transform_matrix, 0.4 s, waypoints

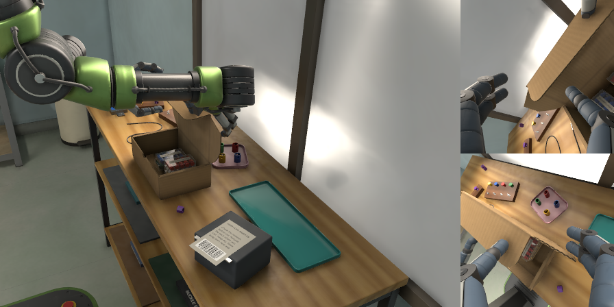R 540 -116 199, 31 54 -79, 56 -77 -31, 81, tips 0 -50 146, 12 48 147, -12 48 147. L 467 51 222, 98 0 -22, -19 -47 -86, 81, tips 0 49 146, 12 -49 147, -12 -49 147. Base. Camera 117 -989 682, 42 75 -51, 88 -47 3
right matrix: 0.770 0.559 0.307 0.540 0.344 -0.770 0.537 -0.116 0.537 -0.308 -0.786 0.199; gripper: 0.081; thumb: 0.000 -0.050 0.146; index: 0.012 0.048 0.147; middle: -0.012 0.048 0.147
left matrix: 0.107 -0.189 0.976 0.467 -0.881 -0.473 0.005 0.051 0.461 -0.860 -0.217 0.222; gripper: 0.081; thumb: 0.000 0.049 0.146; index: 0.012 -0.049 0.147; middle: -0.012 -0.049 0.147
base: 0.000 0.000 0.000

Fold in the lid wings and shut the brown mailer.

right matrix: 0.770 0.558 0.311 0.541 0.346 -0.773 0.531 -0.115 0.537 -0.301 -0.788 0.197; gripper: 0.079; thumb: 0.000 -0.047 0.146; index: 0.012 0.048 0.146; middle: -0.012 0.049 0.147
left matrix: 0.238 -0.412 0.879 0.481 -0.748 -0.655 -0.104 0.063 0.619 -0.633 -0.465 0.237; gripper: 0.082; middle: -0.012 -0.049 0.146
